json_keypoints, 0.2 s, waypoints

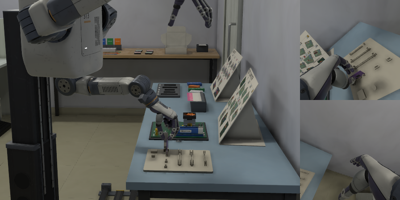R 451 17 1336, 0 0 -100, 100 0 0, 96, tips 15 -12 123, 21 106 124, 4 106 125, -13 107 122, -28 104 102. L 315 272 883, 1 0 -100, -98 -22 -1, 13, tips 15 -33 125, 23 -61 126, 6 -61 125, -10 -41 66, -21 -39 60. Base. Camera 749 -1410 1431, -28 93 -23, 96 29 0
{"right": {"points": [450.9, 17.0, 1456.1, 392.9, 17.0, 1336.1, 508.9, 17.0, 1336.1], "thumb": [14.9, -12.0, 123.1], "index": [21.1, 105.6, 124.2], "middle": [3.9, 106.3, 125.3], "ring": [-12.6, 106.7, 121.6], "little": [-28.1, 104.4, 102.2]}, "left": {"points": [313.8, 272.0, 1002.5, 298.6, 268.6, 882.4, 330.6, 275.6, 882.6], "thumb": [14.7, -33.1, 124.7], "index": [23.3, -60.7, 125.9], "middle": [6.3, -60.9, 125.2], "ring": [-9.9, -40.5, 66.2], "little": [-21.3, -39.1, 59.6]}, "base": [0.0, 0.0, 0.000]}

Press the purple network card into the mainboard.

{"right": {"points": [451.1, 17.1, 1456.1, 393.1, 17.1, 1336.1, 509.1, 17.1, 1336.1]}, "left": {"points": [313.1, 271.9, 988.5, 304.1, 269.8, 868.4, 325.3, 274.4, 868.7], "thumb": [14.7, -39.1, 123.7], "index": [23.3, -53.7, 124.9], "middle": [6.3, -55.9, 125.2], "ring": [-9.9, -40.6, 66.4], "little": [-21.0, -39.3, 59.2]}, "base": [0.0, 0.2, 0.000]}
